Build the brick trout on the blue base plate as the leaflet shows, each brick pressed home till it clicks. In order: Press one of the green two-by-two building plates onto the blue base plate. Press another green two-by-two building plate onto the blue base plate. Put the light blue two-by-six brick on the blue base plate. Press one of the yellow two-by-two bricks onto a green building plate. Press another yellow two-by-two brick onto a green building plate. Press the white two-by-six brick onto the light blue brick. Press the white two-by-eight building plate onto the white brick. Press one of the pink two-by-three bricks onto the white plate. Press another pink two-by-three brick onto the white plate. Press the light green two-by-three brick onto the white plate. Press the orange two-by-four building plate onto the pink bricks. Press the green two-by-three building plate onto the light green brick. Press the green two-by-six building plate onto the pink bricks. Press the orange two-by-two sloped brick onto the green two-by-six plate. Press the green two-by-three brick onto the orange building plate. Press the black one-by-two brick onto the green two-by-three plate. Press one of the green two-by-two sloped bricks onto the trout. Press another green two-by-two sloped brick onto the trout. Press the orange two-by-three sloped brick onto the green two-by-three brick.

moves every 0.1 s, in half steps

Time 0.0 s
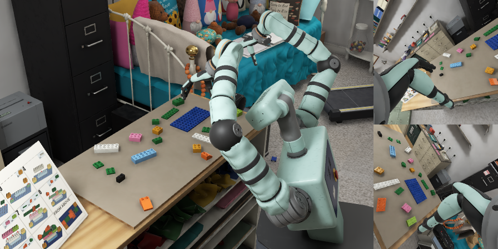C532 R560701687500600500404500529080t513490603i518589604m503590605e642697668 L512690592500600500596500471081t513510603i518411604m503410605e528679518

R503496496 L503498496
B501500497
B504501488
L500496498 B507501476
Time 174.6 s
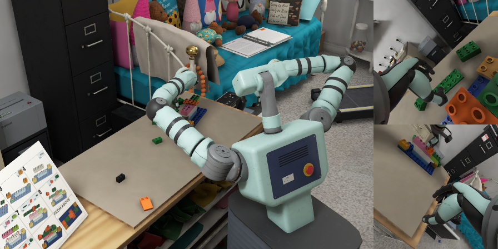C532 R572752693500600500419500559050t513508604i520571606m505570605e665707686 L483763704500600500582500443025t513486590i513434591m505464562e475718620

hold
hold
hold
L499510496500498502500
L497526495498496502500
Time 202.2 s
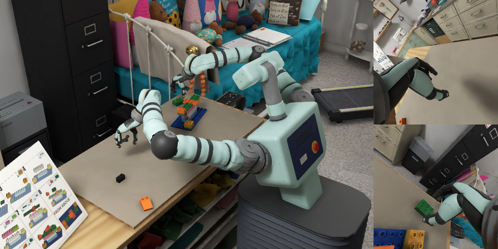C532 R492758727500600500437500577050t512508604i520570605m505571605e581712727 L444753615500600501592500540031t513491604i513431605m505463563e485711551

R502514513500512500500 L491512413498466500500
R503506505 L493516413498466500500
L492516417500468500500
L492514427500472500500
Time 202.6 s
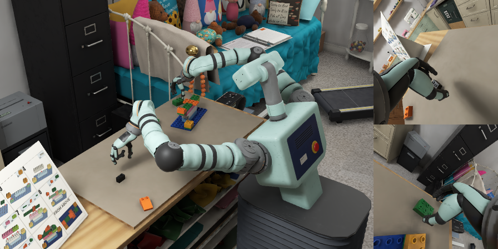C532 R492761728500600500441500581050t512508604i520570605m505571605e580712727 L441757596500600501579499562031t513491604i513431605m505463563e489715540

L496512440498476500500
L498510457498482500500
L499506473498490500500
L500500488
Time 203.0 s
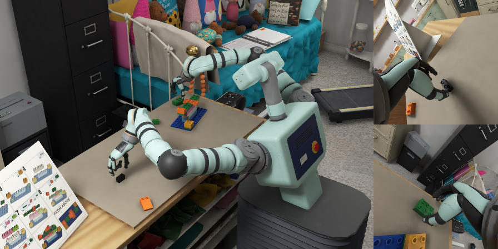C532 R492761728500600500441500581050t512508604i520570605m505571605e580713727 L440760586500600501570499571031t513491604i513431605m505463563e491717535

L503496496500498502500
hold
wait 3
R504498501
R504498503
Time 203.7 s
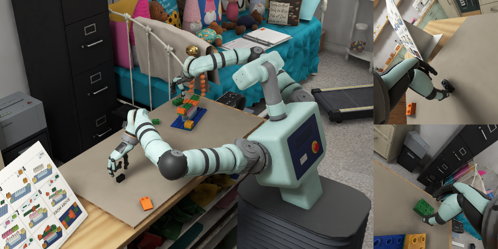C532 R492761728500600500441500580050t512508604i520570605m505571605e580713727 L440761585500600500569500572031t513491604i513431605m505463563e491718535

hold
hold
hold
R503508496500498500500t500507500i500495500m500494500
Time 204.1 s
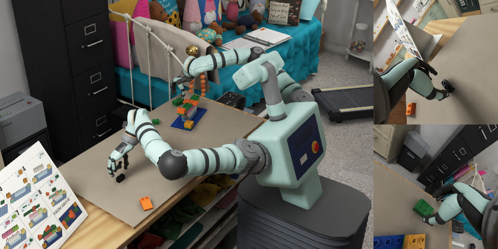C532 R492761729500600500441500581050t512508604i520570605m505571605e580713727 L440761585500600500569500572031t513491604i513431605m505463563e491718535

R501518496502494498500t500512500i500489500m500489500
R502522498t500513500i500488500m500488500
R502522498t500511500i500489500m500489500
R504516501t501503499i500498499m500498499
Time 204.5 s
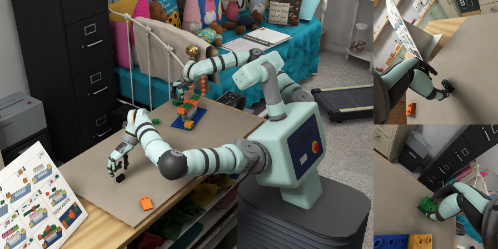C532 R492766728500600501439500579026t512520605i520558606m505558605e580715727 L440760585500600500569500572031t513491604i513431605m505463563e491718535

R504508501t501505499i500498499m500498499
L502498500
R502506500
Ri499497500
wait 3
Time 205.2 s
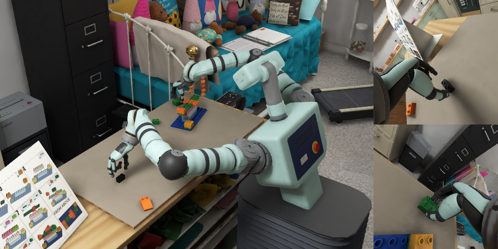C532 R492766728500600501439499579027t512520604i520560605m505559605e580715728 L440761585500600500569500572031t513491604i513431605m505463563e491718535

hold
R504492501
R505476497
R509456485500494500500i500495499m500497500
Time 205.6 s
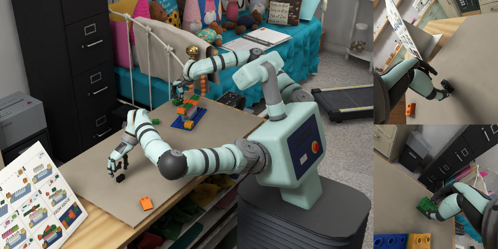C532 R492764728501600501439500579022t513523604i519558605m505558605e580714727 L439761585500600500569500572031t513491604i513431605m505463563e491718535

R516442471500488502500t500505499i500496499m500497499 L504494499500500500500
R523432458500482502500t500505499i500496499m500497499
R525428448500476500500t500498501i501500501m500499501
R526434440498474498500t500498501i500502501m500501501
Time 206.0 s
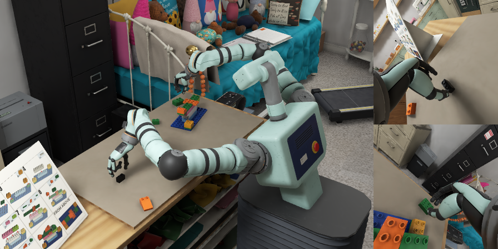C532 R496749717500600501427499568016t513526604i520554605m505555605e585708727 L440761585500600500569500572031t513491604i513431605m505463563e491718535

R529442436498472498500t500504499i500499500m500498500e518472493
R528462442500474500500t500500501i500499500m500499500e515480497
R516486471500486500500t500504499i500497499m500497499
R505496493t500496501i500501500m500500501
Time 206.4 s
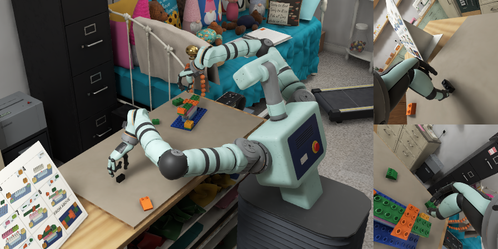C532 R500743708500600501418499557014t513527604i520554605m505554605e588703726 L440760585500600500569500572031t513491604i513431605m505463563e491717535

Rm500501501
Rm500502501
R501500506500502500500t500492500i500507500m500507500
R496502518500508500500t500487500i500512500m500512500
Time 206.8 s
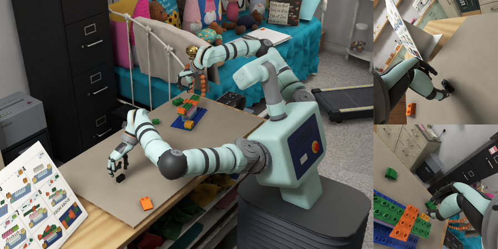C532 R500743708500600501418500557020t513523604i520556605m505556605e588703726 L439761585500600500569500572031t513491604i513431605m505463563e491717535

R489508533500512500500t500485500i500515500m500515500
R483516544500516502500
R482532551500520502500
R479548553500522500500
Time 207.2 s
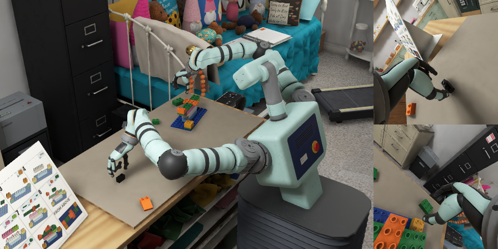C532 R496749719500600500427500568049t513509604i520570605m505571605e585706727 L440761585500600500569500572031t513491604i513431605m505463563e491717535

R480552547500518500500
R486548540500514502500
R492536529500512502500
R496524518502508502500
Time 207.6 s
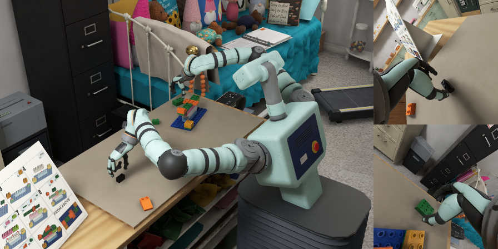C532 R492759727500600500435501576050t513508604i520571605m505571605e581712727 L440761585500600500569500572031t513491604i513431605m505463563e491717535

R498512510
R501502504
R504498501500500500500
hold
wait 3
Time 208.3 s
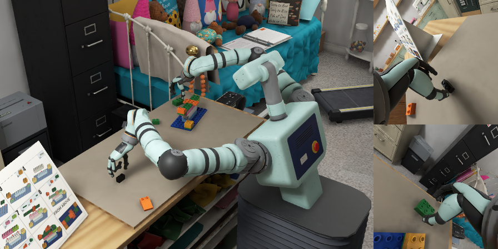C532 R492761728500600500435500576050t513508604i520571605m505571605e581713727 L440761585500600500569500572031t513491604i513431605m505463563e491717535

R504508501500506500500t500504500i500496500m500497500
R504518501500508500500t500510500i500490500m500491500
R504522501500506500500t500513500i500488500m500488500
R504522501t500512500i500489500m500488500
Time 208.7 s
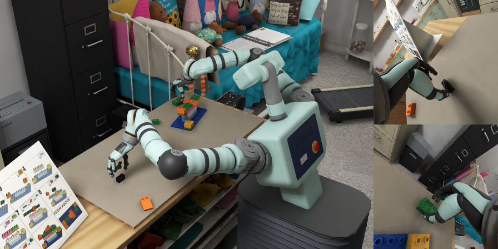C532 R492764728500600500438500579034t513516604i520562605m505564605e580714727 L440761585500600500569500572031t513491604i513431605m505463563e491717535

R504516501t500501500i500500501m500499500
R504508499t500504499i500499500m500498499
R504508499
Rt500507499i500494499m500495499
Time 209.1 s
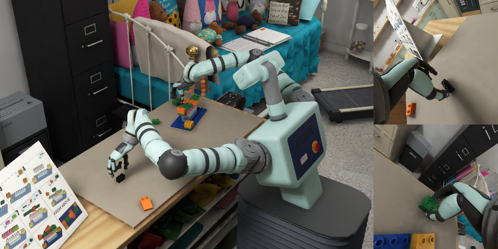C532 R492767728500600500439500579029t513519604i520561606m505561605e580716728 L440761585500600500569500572031t513491604i513431605m505463563e491717535

Rt501508499m500495499
Rt501509498i499494499m500495499
Rt501510498i499494499m500494499
Rt501511497i499493498m500494498
hold
Rt501512497i499492498m499493498
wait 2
R502484498
R505468497500498500500
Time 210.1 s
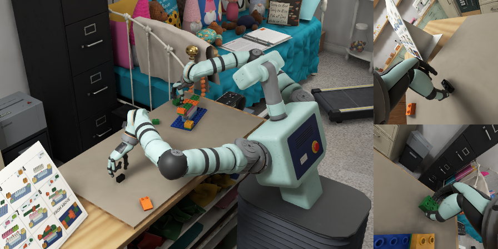C532 R492766728500600500439500579027t513520604i520559605m505559605e580715728 L440761585500600500569500572031t513491604i513431605m505463563e491717535

R509452487500494500500
R516442473500488502500
R521434457500482502500
R525430448500476500500
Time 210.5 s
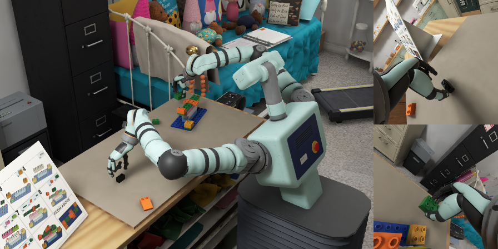C532 R494756723499600500433499575027t513520604i520559605m505559605e583710727 L440761585500600500569500572031t513491604i513431605m505463563e491717535

R528432440500474500500
R531442437498472498500
R532462433498470498500
R532480431498468500500e514488501
